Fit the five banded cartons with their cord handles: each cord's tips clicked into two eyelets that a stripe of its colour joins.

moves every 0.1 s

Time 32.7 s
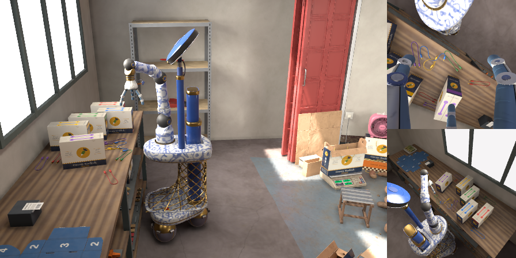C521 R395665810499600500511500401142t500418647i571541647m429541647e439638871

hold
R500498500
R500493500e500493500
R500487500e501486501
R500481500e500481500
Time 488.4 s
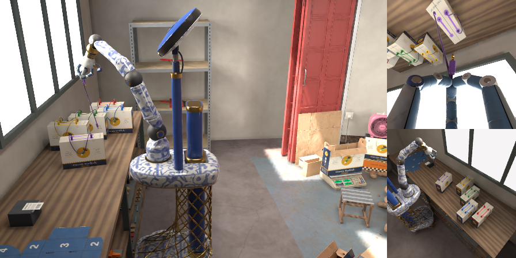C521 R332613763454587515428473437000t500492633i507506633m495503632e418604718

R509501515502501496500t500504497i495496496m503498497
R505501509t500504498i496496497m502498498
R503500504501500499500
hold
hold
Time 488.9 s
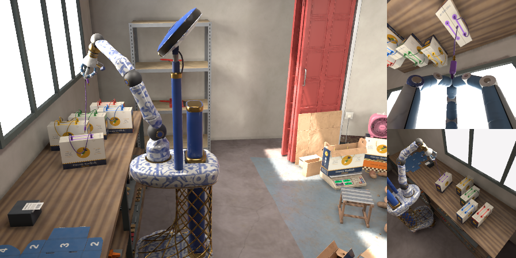C521 R335613768457589517426477436000t500492634i507506633m494504632e417605720

hold
R500500500
hold
hold
hold
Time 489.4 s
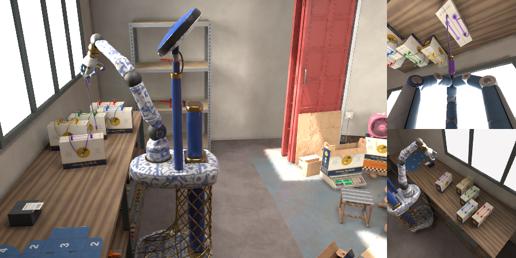C521 R335613768457589517426477436000t500492634i507506633m494504632e417605719

hold
hold
hold
hold
hold
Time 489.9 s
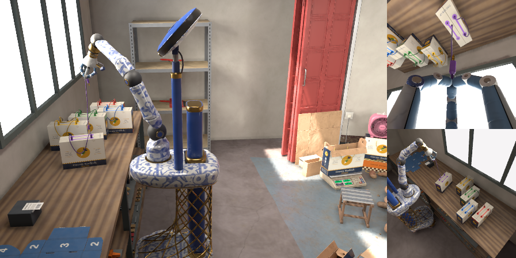C521 R335613768457589517426477436000t500492634i507506633m494504632e417605719

hold
hold
hold
hold
hold
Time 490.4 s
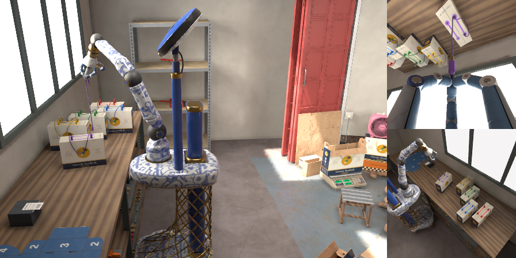C521 R335613768457589517426477436000t500492634i507506633m494504632e417605719

hold
hold
hold
hold
hold
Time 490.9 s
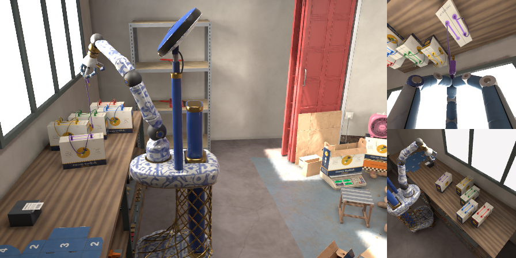C521 R335613768457589517426477436000t500492634i507506633m494504632e417605719

hold
hold
hold
hold
hold
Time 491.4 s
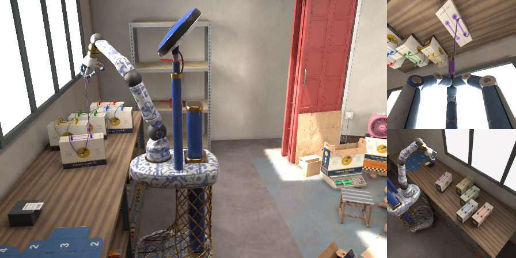C521 R335613768457589517426477436000t500492634i507506633m494504632e417605719

hold
hold
hold
hold
hold
